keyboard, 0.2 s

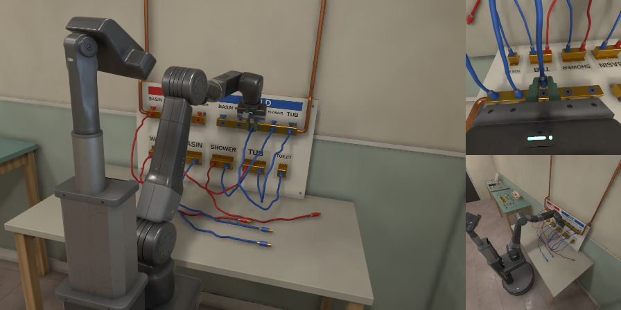R 103 381 1407, 10 87 49, -98 0 20, 16. Base. Camera 1531, 2 34 94, 100 -6 0

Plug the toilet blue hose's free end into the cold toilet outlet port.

> d6 f5 w19 e1 x16
